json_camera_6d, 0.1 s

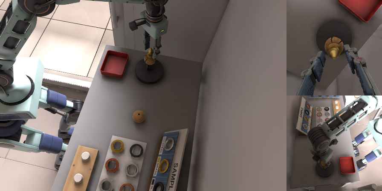R 34 -195 978, -3 46 89, -60 -71 35, 47. Camera 952, 2 -46 -89
{"arm": {"position": [0.034, -0.195, 0.978], "rotation": [-0.796, 0.525, -0.302, -0.605, -0.714, 0.352], "gripper": 0.047}}

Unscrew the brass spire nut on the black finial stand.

{"arm": {"position": [0.033, -0.192, 0.983], "rotation": [-0.796, 0.527, -0.298, -0.605, -0.713, 0.355], "gripper": 0.040}}
